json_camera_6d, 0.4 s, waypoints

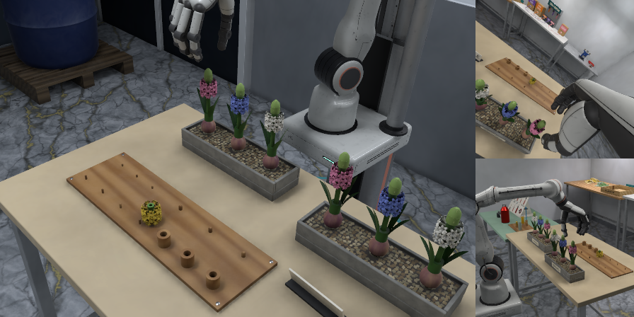R -70 -269 1197, -3 81 59, -70 40 -59, 64, tips 21 24 177, 30 109 178, 6 109 178, -18 109 173, -39 113 155. Base. Camera 764, 3 -81 -58
{"arm": {"position": [-0.070, -0.269, 1.197], "rotation": [0.716, 0.428, -0.552, -0.698, 0.400, -0.594], "gripper": 0.064, "thumb": [0.021, 0.024, 0.177], "index": [0.030, 0.109, 0.178], "middle": [0.006, 0.109, 0.178], "ring": [-0.018, 0.109, 0.173], "little": [-0.039, 0.113, 0.155]}, "base": [0.000, 0.000, 0.000]}

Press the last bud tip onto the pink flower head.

{"arm": {"position": [-0.103, -0.331, 1.193], "rotation": [0.715, 0.427, -0.553, -0.698, 0.403, -0.592], "gripper": 0.064, "thumb": [0.021, 0.023, 0.177], "index": [0.030, 0.109, 0.178], "middle": [0.006, 0.109, 0.178], "ring": [-0.018, 0.110, 0.173], "little": [-0.039, 0.113, 0.155]}, "base": [0.000, 0.000, 0.000]}
